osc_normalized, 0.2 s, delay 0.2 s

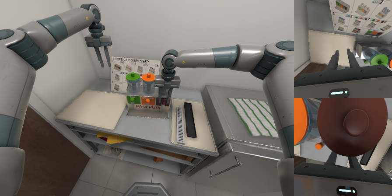R 587 -86 154, 0 0 -100, -6 -100 0, 39. L 759 298 305, 0 0 -100, 11 -99 0, 34. Base. Head 2 42. Camera 140 4 582, 74 3 -67, 4 -100 0

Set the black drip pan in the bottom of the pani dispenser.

[-0.008, -0.176, 0.126, -0.002, 0.000, -0.052, 0.60, -0.001, 0.002, 0.000, 0.000, 0.000, 0.000, 0.47, 0.000, 0.000, 0.000, 0.000, 0.000]
